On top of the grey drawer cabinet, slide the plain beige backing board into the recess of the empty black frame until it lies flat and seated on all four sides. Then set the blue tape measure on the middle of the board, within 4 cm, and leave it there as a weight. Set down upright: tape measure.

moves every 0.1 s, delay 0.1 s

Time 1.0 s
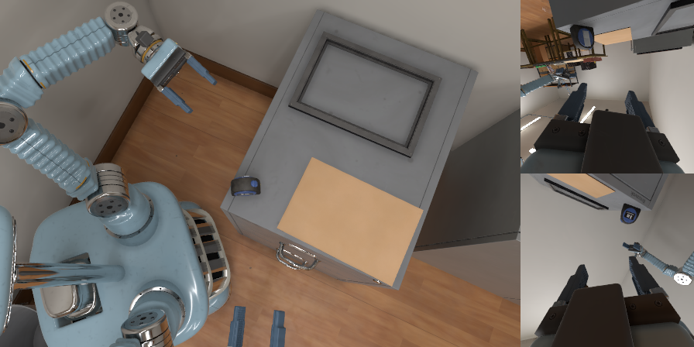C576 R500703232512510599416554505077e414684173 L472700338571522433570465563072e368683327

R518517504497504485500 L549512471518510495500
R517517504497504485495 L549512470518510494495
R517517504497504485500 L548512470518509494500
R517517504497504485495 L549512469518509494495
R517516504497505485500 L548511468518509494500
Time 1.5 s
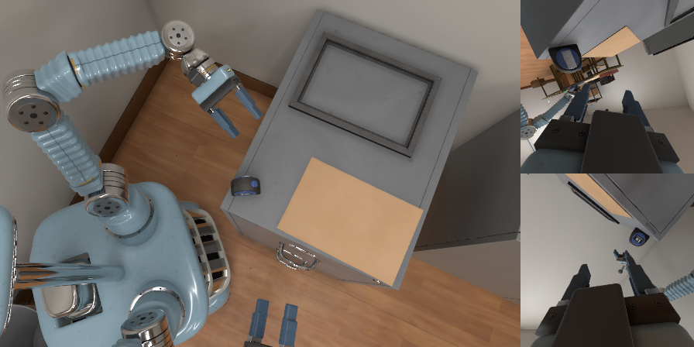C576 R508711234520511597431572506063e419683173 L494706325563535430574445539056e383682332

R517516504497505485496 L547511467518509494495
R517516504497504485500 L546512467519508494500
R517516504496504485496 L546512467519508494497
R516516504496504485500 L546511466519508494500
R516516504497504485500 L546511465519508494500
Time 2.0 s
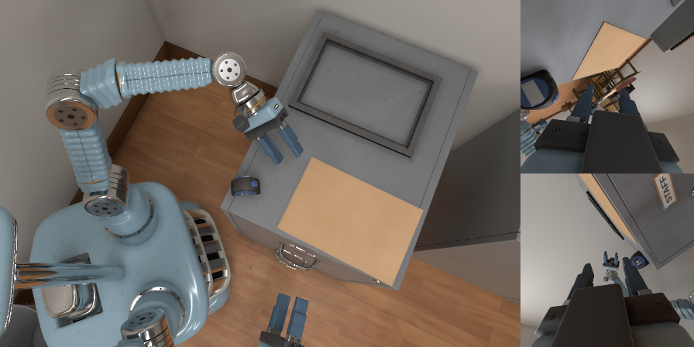C576 R517719236530510595452587506055e425683173 L517713309556551435572431508048e403682333

R517516504497504485500 L545512465519507494500
R517516504497505485497 L544512464519506494500
R517516504497504485500 L544511464519506494500
R516515503497504485500 L543511464519506494500
R516514504497504486500 L540513467518506494500
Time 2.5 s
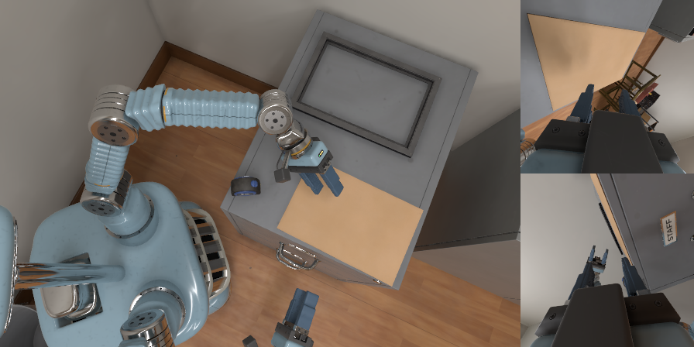C576 R526729238538505592478597504052e437682175 L542720290554567448564428473048e430687323

R514513504497504487500 L534515470516505495500
R512512504497503488500 L525517479512503496500
R511510503498503490500 L516519486508502497500
R508507502498503492500 L508516494
R506505502499502494500 L503512498
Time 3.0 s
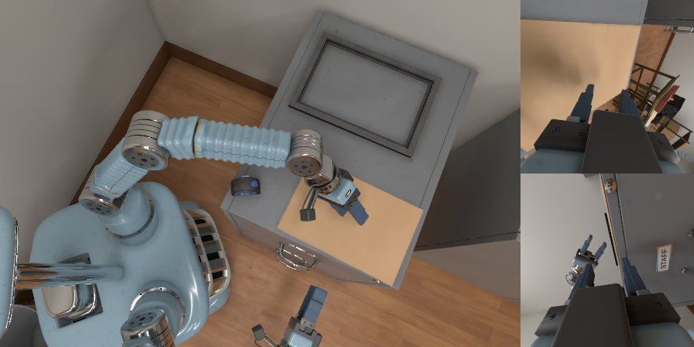C576 R532735240544501590496600501052e445683178 L553728279554572457557431456048e441692314

R503502501499501496500 L500506500
L499502501
hold
L499498501
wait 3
R498497501 L498497501
hold
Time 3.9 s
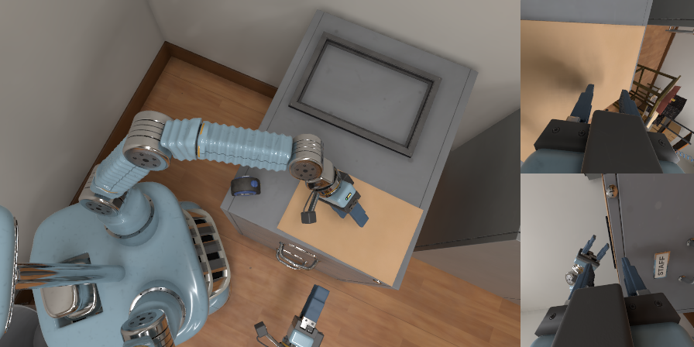C576 R534736240545500589500600500052e447683178 L554731279555572458557431456048e442692314

R498497501
L499498500
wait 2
L499502501
L499508501
L499510501
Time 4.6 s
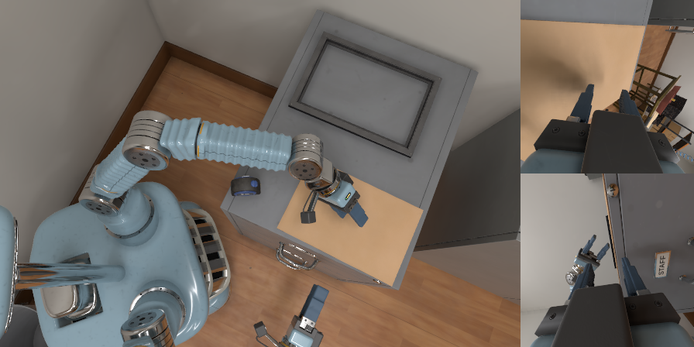C576 R533736240545500589500600500052e447683178 L553732279555572458557431456048e442692314

L499507500
L498502499
L497501496
L495501491
L493501486
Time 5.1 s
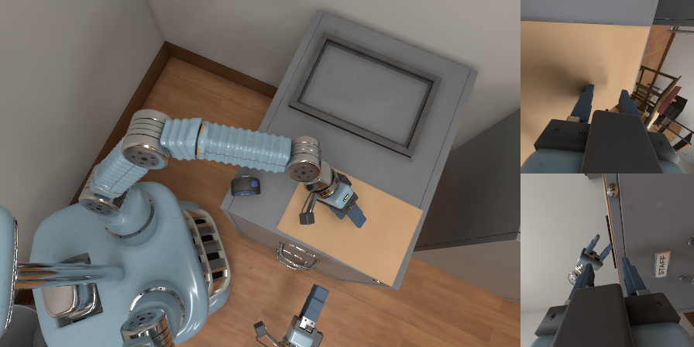C576 R533735240545500589500600500052e447683178 L553734279555572458557431456048e441692315

L492501483
L491501482
L492501483
L493501487
L496501492
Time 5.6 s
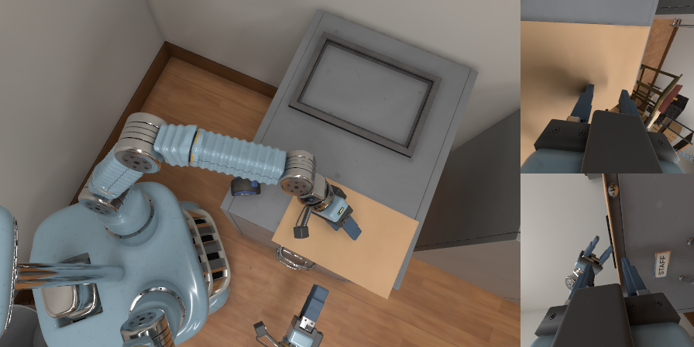C576 R533736240545500589500600500052e447683178 L550734271555572458557431456048e439690312

L497501496
hold
hold
hold
R500502503500500500496 L499498499
R502505506500500500488 L499493499
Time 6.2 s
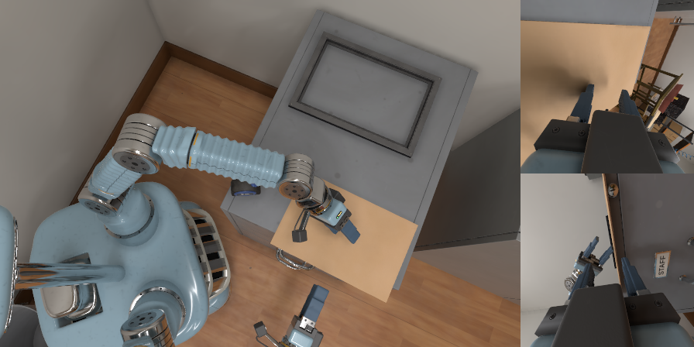C576 R534736240545500589500600500049e447683178 L549734270555572458557431456048e438690311

R505509511 L499484500
R507509515500500500492 L498474504499500499500
R509507520 L497466510498500497500
R509503522500500500494 L495464518496500495500
R508500520 L492468529494501492500
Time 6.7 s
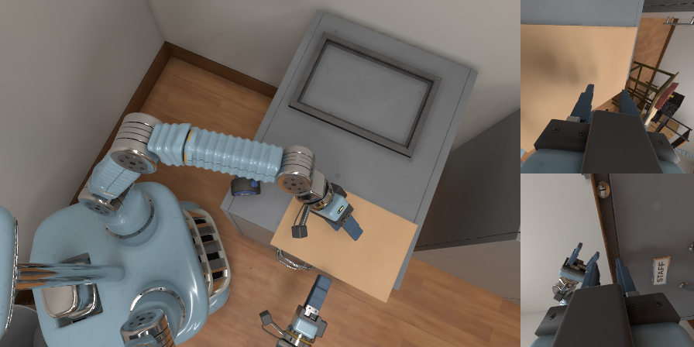C576 R537740248545500589500600500026e455684182 L548723273557569456555428458048e436688313

R506499516 L489473540491501489500
R504499510 L487479548489501487500
R502498506500500500483 L486483554488502485500
R501498503 L485487556487502485500
R500498501500500500488 L485489557487502485500
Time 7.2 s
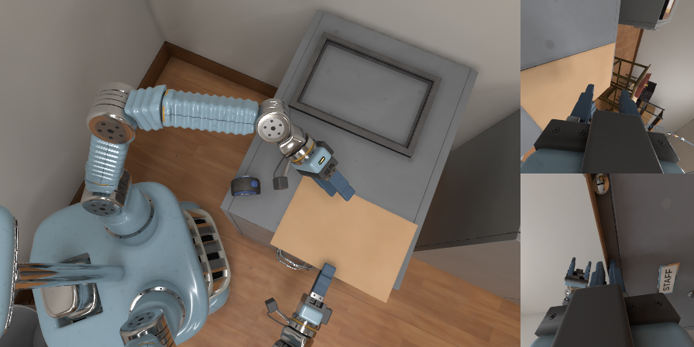C576 R540740252545500589500600500008e458685184 L543714293568549445539413469048e425686327

L487491546490501487500
L491493535493501490500
L495495518496501494500
hold
L499499500
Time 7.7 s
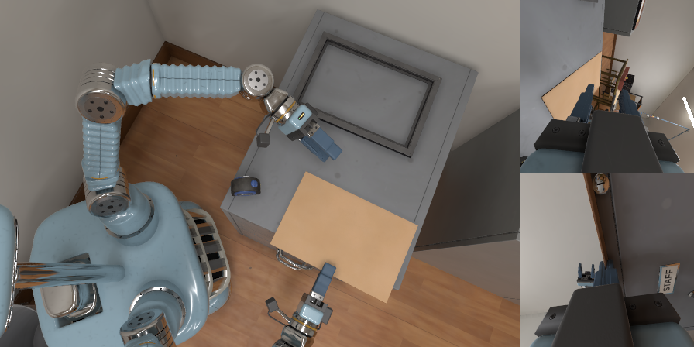C576 R540740253545500589500600500002e458685184 L539711311573529439523404481048e416688338

hold
L499499500
hold
hold
L499499499
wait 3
R499495500 L496498512497500497500
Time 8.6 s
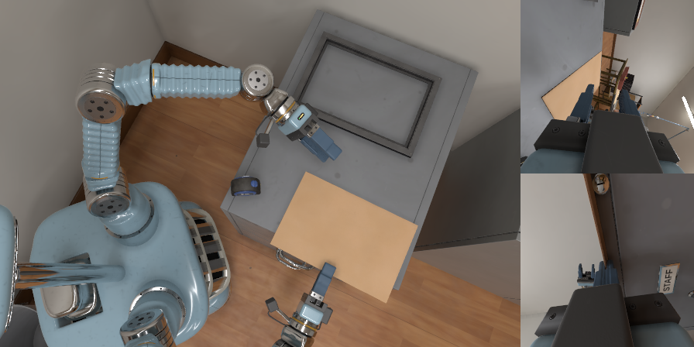C576 R540740253545500589500600500002e458685184 L539711311573530439523404481048e416688338

R500490500 L493498525494500494500
R500479502 L489498541491501490500
R501469504500501499500 L487498547490502488500
R504462512500503499500 L487498547490501487500
R507460520501504499500 L488498539491501489500
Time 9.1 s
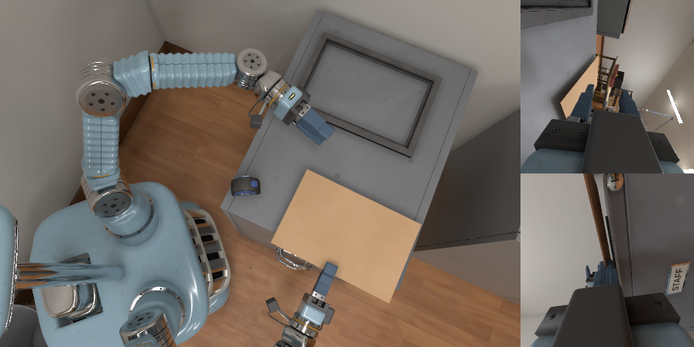C576 R540734253545501589499600499002e453683182 L535711324575515436512401491048e414690344

R512464532501506499500 L492498525494501493500
R516469541501508499500 L495499515497501496500
R518474548501510499500 L498499506499500498500
R518478550501510500500
R517480549501509500500
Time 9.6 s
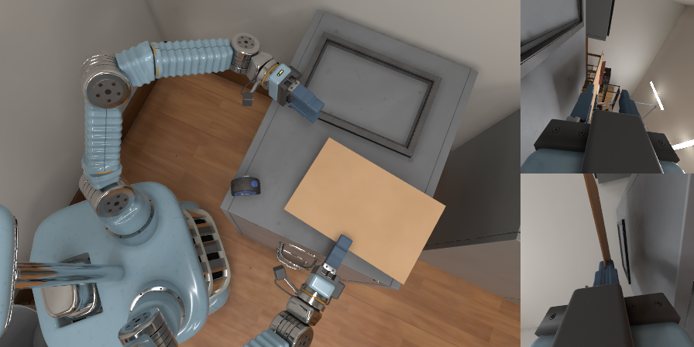C576 R547718269555500583500600500002e452682185 L532711336575500434500400500048e414693349

R516483543500508500500
R512487533500506500500
R507491521500505499500
R503495510
R501497503
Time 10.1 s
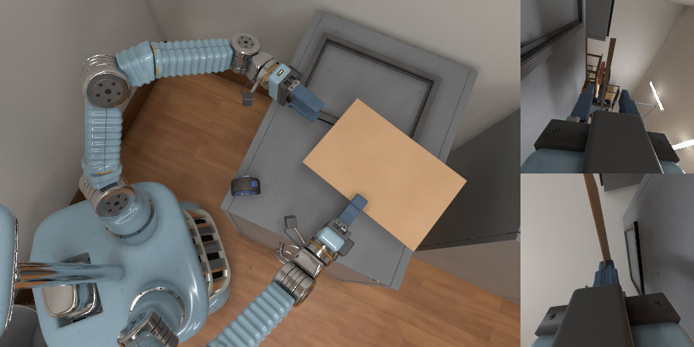C576 R554711288565501576500600500002e458682195 L532711336575500434500400500048e414693349

hold
hold
hold
L502498497500500500496
L505498493500501500490
L511498488
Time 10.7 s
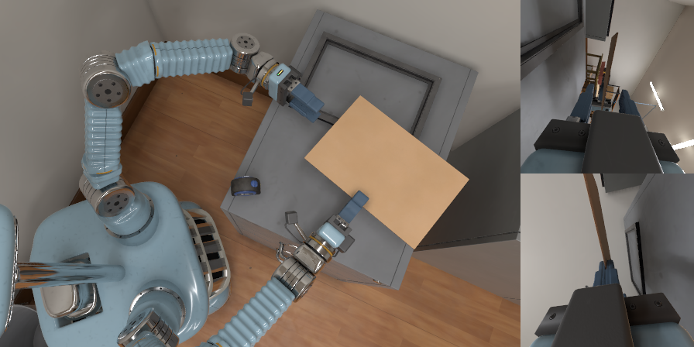C576 R554711289566500575500600500002e459682196 L532711336575500434500400500039e415693349

L515498485499500500493
L517498483
L516498484500500500495
L515498486
L512499489
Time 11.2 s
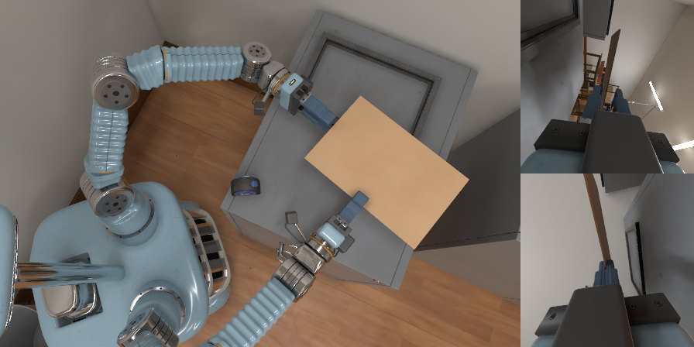C576 R554711289566500575500600500002e459682196 L539711329575500434500400501026e419695349

L507498492
L504498496
L501498498
L500498499500500500497
hold
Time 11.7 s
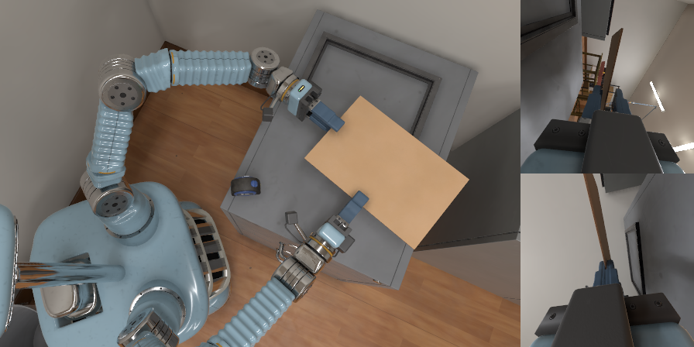C576 R554711289566500575500600500002e459682196 L543711326575500434500400500026e422696348

L499498499500500500477
hold
hold
hold
hold
